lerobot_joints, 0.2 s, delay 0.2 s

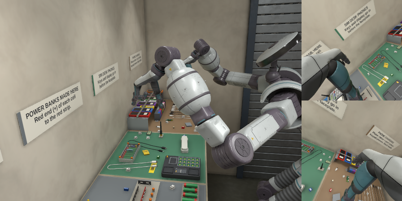R joints 113 35 -48 114 61 -114 60, 692 -102 379, 0 0 -100, 100 0 0, 119, tips 21 -14 152, 30 130 154, 6 130 155. L joints 95 67 -18 98 71 -105 15, 667 549 416, 0 0 -100, -100 -1 0, 84, tips 22 14 152, 22 -128 153, 8 -54 93. Torso joints 412. Base. Camera 196 1487 773, 41 -86 -31, -91 -42 -4
{"right_j1.pos": 112.9, "right_j2.pos": 34.7, "right_j3.pos": -48.3, "right_j4.pos": 113.6, "right_j5.pos": 61.2, "right_j6.pos": -113.8, "right_j7.pos": 59.6, "right_grip.pos": 100, "right_thumb_x.pos": 21.3, "right_thumb_y.pos": -13.6, "right_thumb_z.pos": 151.9, "right_index_x.pos": 30.0, "right_index_y.pos": 129.6, "right_index_z.pos": 153.6, "right_middle_x.pos": 5.7, "right_middle_y.pos": 130.3, "right_middle_z.pos": 154.5, "left_j1.pos": 95.1, "left_j2.pos": 66.9, "left_j3.pos": -18.2, "left_j4.pos": 98.0, "left_j5.pos": 71.0, "left_j6.pos": -104.6, "left_j7.pos": 15.3, "left_grip.pos": 71, "left_thumb_x.pos": 21.5, "left_thumb_y.pos": 13.5, "left_thumb_z.pos": 151.9, "left_index_x.pos": 21.7, "left_index_y.pos": -127.6, "left_index_z.pos": 153.0, "left_middle_x.pos": 8.0, "left_middle_y.pos": -54.0, "left_middle_z.pos": 93.4, "t1.pos": 411.6, "forward.pos": 0.0, "left.pos": 0.0, "turn_left.pos": 0.0}

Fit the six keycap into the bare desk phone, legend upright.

{"right_j1.pos": 112.9, "right_j2.pos": 34.7, "right_j3.pos": -48.3, "right_j4.pos": 113.6, "right_j5.pos": 61.2, "right_j6.pos": -113.9, "right_j7.pos": 59.6, "right_grip.pos": 100, "right_thumb_x.pos": 21.2, "right_thumb_y.pos": -13.5, "right_thumb_z.pos": 151.9, "right_index_x.pos": 30.0, "right_index_y.pos": 129.5, "right_index_z.pos": 153.6, "right_middle_x.pos": 5.7, "right_middle_y.pos": 130.2, "right_middle_z.pos": 154.5, "left_j1.pos": 93.1, "left_j2.pos": 62.6, "left_j3.pos": -24.6, "left_j4.pos": 102.5, "left_j5.pos": 65.4, "left_j6.pos": -100.4, "left_j7.pos": 24.9, "left_grip.pos": 49, "left_thumb_x.pos": 21.7, "left_thumb_y.pos": -2.8, "left_thumb_z.pos": 153.2, "left_index_x.pos": 21.7, "left_index_y.pos": -104.7, "left_index_z.pos": 154.5, "left_middle_x.pos": 8.0, "left_middle_y.pos": -54.0, "left_middle_z.pos": 93.2, "t1.pos": 411.4, "forward.pos": 0.0, "left.pos": 0.0, "turn_left.pos": 0.0}
